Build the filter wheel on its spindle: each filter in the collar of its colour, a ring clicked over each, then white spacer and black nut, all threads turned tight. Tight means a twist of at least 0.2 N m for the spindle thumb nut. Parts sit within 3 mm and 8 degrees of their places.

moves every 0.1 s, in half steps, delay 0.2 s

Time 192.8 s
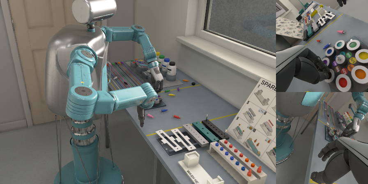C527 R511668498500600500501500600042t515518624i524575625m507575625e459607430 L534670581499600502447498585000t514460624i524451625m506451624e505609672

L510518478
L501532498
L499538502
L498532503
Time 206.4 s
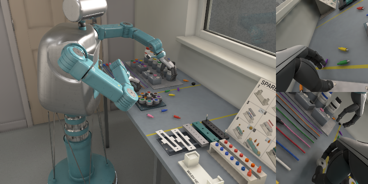C527 R500681596500600500591500542012t518528606i518564608m506544566e492649515 L555668622500600500414500551044t515483624i524424626m507424626e486607688

R567460435
R576482426t499502499
R575496428i501494497m500500499
R563502441t499503499m500500498
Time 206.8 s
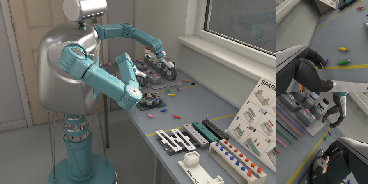C527 R512669585500600500591500542012t518528606i518564608m506545566e497642506 L555668622500600500414500551044t515483624i524424626m507424626e486607688

R544504458i501493497
R525502478t500504498m500500498
R509502491
hold
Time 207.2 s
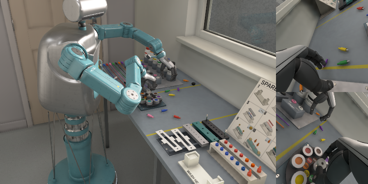C527 R523670573500600500591500542012t517528607i518564608m506545564e495639492 L555668622500600500414500551044t515483624i524424626m507424626e486607688

hold
hold
R500504503
R502508504
R500510503e502498501
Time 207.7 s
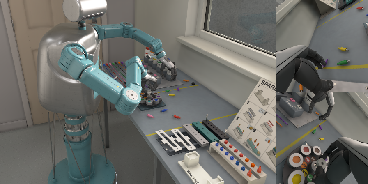C527 R523670573500600500591500542011t518528607i517564608m506545563e495639491 L555668622500600500414500551044t515483624i524424626m507424626e486607688

R500510500
R501512498
R500512500
R500512500
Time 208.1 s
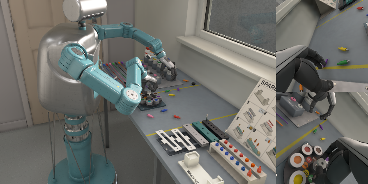C527 R524672573500600500591500542011t518528607i517564608m506545563e495639491 L555668622500600500414500551044t515483624i524424626m507424626e486607688

R500512500
R500512500
R500510500
R500506500
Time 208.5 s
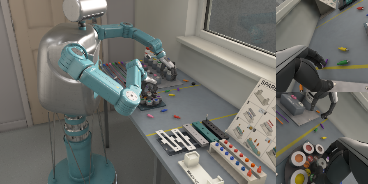C527 R524674573500600500591500542011t518528607i517564608m506545563e494640491 L555668622500600500414500551044t515483624i524424626m507424626e486607688

hold
hold
Rt500502499i501496498
Rt501500500i500499500
Rt500499500i500501500
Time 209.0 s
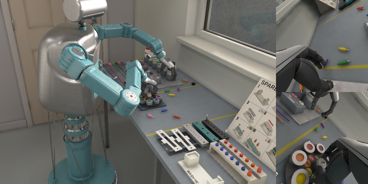C527 R524675573500600500591500542011t518528607i518564608m506545563e494641491 L555668622500600500414500551044t515483624i524424626m507424626e486607688

Rt500498500i500502500
Rt499497500i500503500
Rt499497500i499503500
Rt499492501i499508500m500499504
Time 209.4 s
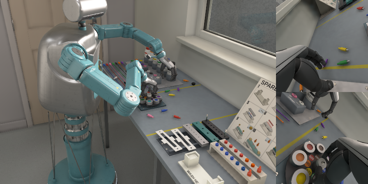C527 R524675573500600500591500542014t518526607i517566608m506545563e494641491 L555668622500600500414500551044t515483624i524424626m507424626e486607688

Rt498492500i499509499m500500506
Rm500500506
Rt500498499m500500506
Rm500499505
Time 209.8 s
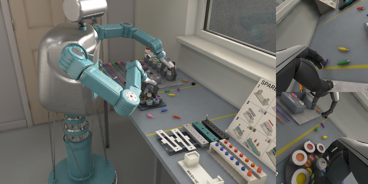C527 R524675573500600500591500542026t516518607i516575608m506544568e494641491 L555668622500600500414500551044t515483624i524424626m507424626e486607688

hold
Rm500500502
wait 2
L500454500
L500414500
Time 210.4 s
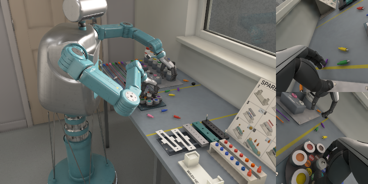C527 R524675573500600500591500542028t517517607i516576607m506543574e494641491 L555668622500600500414500551044t515483624i524424626m507424626e486607688

L500428500
hold
hold
L500502500
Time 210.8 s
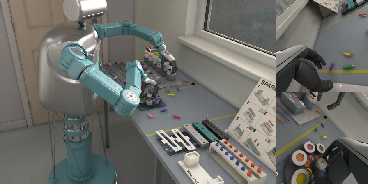C527 R524675573500600500591500542028t517517606i516576607m506544574e494641491 L555656622501600500414500551044t515483624i524424626m507424626e486603689

hold
hold
hold
hold
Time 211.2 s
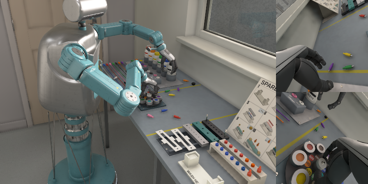C527 R524675573500600500591500542028t517517607i516576607m506544574e494641491 L555656622500600500414500551044t515483624i524424626m507424626e486603689

L501500498
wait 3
Li500498500m499500499
Lt500507501i498491501m499509495
Lt500517501i495481501m498523480
Lt500524499i493478499m499529462
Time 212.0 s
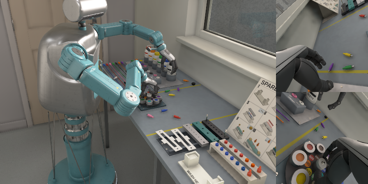C527 R524675573500600500591500542028t517517607i516576607m506544574e494641491 L555656622500600500414500551044t515483624i524424626m507424625e486603689

Lt501522498i494481497m501520458
Li496489497m501509472
Lt500506499m501501489
Lm500501496
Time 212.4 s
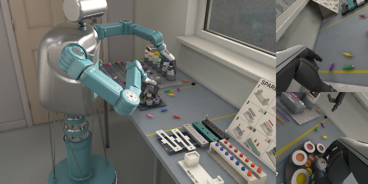C527 R524675573500600500591500542028t517517606i516576607m506544574e494641491 L555656622500600500414500551064t515506624i517400625m505455588e486603689

hold
hold
Lm500500499
R500496497 L504502501500498500500t500495502i500510502
R500484490 L520508507500494500500t500490502i500515502
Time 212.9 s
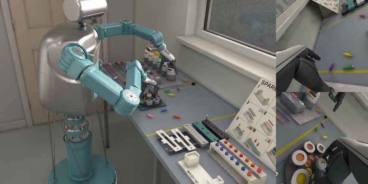C527 R524675573500600500591500542028t517517606i516576607m506544574e494641491 L555656622500600500414500551071t515512623i515395624m506457575e486603689

R497474473 L540518513500488500500t500487501i500516501
R494476439 L562526519500480500500t500489500i500512500
R489482412 L579532523500476500500i500511500e536510462
R486488398 L587536526500474500500t500494499i500511500e538510456
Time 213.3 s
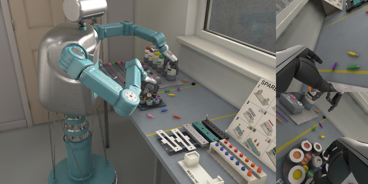C527 R523672570500600500591500542028t517517606i516576607m506544574e494639489 L561658624500600500411500546052t515500626i515411625m506457574e488604687

R487492396 L588536528501472498500t500490500i500505500
R487492396 L588538528501472498500t500489500i500504500
R487492396e433454404 L590536529501472498500t500490500
R487492396e427444410 L590536529500472497500t500499500i500506500m500500499
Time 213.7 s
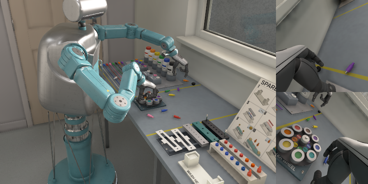C527 R520669548500600500591500542028t517517606i516576607m506544574e485635469 L578666629499600500404499528037t515491625i515422625m506457574e495607678

R489492404 L584534527500472497500i500501500m501500500
R491496423 L567530520501478498500t500498500
R493498447 L544522514501486498500t500494499i500503499m500500499
R497500473 L521512508t500499500i500499500m499500500
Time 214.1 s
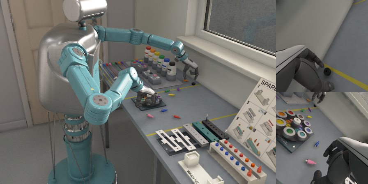C527 R517668528500600500591500542028t517517606i516576607m506544574e469625451 L596673634500600500400500509031t515487625i515425626m506457574e504612662

L509504504501498498500t500499500
Lm500500501
hold
hold
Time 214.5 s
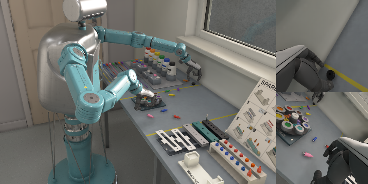C527 R516667523500600500591500542028t517517606i516576607m506544574e462621446 L600675635500600500400500504028t515484624i515424625m506457574e506614652

hold
L498518499t500496500i500504500
L500536497t500494500i500505500
L500536497i500505500
L501522498t500495500i500505500
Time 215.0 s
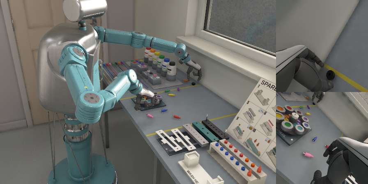C527 R516668523500600500591500542028t517517606i516576607m506544574e462621446 L600677635500600500400500504027t515482625i515424626m506457574e507615651

Lt500496500i500505500
L500504500t500496500i500505500
Lt500495500i500506500
Lt500495500i500506500
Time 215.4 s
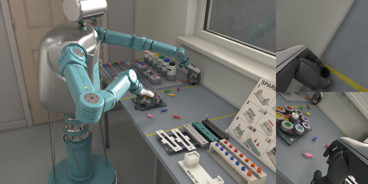C527 R516668523500600500591500542028t517517606i516576607m506544574e463621446 L600682635500600500400500504017t515476625i516431626m506457574e507618648

Lt500495500i500506500
Lt500498499i500503499
Lt501493498i501507498m500500498
Lt501489496i502511496m500500497
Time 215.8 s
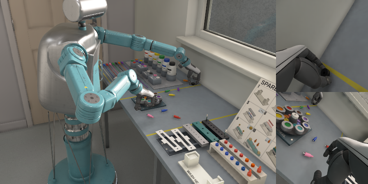C527 R516668523500600500591500542028t517517606i516576607m506544574e463621446 L600682635500600500400500504011t515472625i515436626m506457574e507618648

Lt501487496i502511496m500500497
Li502512496m500500497
Lt501488497i501512497m500500497
Lm500500497
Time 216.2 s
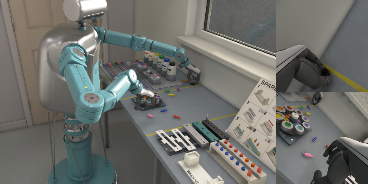C527 R516668523500600500591500542028t517517606i516576607m506544574e463621446 L600682635500600500400500504010t515471624i516437625m506456572e507618648

Lm500500497
L497490498
L491476491500498500500m500500497
L475470480500494500500
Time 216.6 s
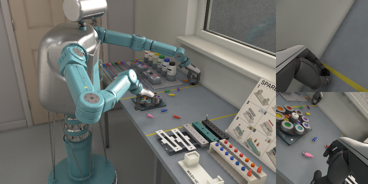C527 R516668523500600500591500542028t517517606i516576607m506544574e463621446 L600682635500600500400500504010t515471624i515437626m506456568e507618648

L451476461499492502500m500500497e484468565
L436482448499490502500e483468559
L426486438500486500500e485474546
L419486431500484500500i502512496m500499498
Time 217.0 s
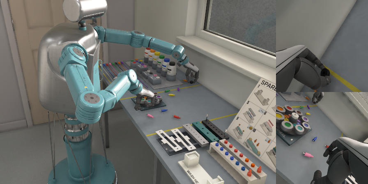C527 R516668523500600500591500542028t517517606i516576607m506544574e462621446 L595677631500600500400500501010t515471624i515437626m507456565e505614658

L416484429499486502500
L416484429499486502500
L417486427499484502500
L417486427499484502500e509492484
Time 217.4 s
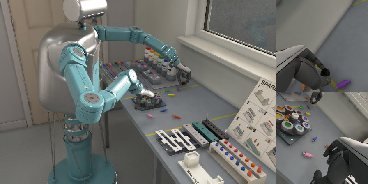C527 R516668523500600500591500542028t517517606i516576607m506544574e463621446 L578674618500600500400501491010t515471624i515438625m507455563e502610665

L417486427499486502500e513490475
L416484429499486502500
L416484429500486503500
L416486429500484503500
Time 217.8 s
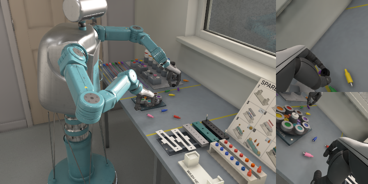C527 R516668523500600500591500542028t517517606i516576607m506544574e463621446 L561671603501600500402501480010t515472624i516438625m507455562e504608663

L416486429502484501500
L416486429500486500500e518502432
L417486430500486500500e516502425
L421486432499486502500e513494422
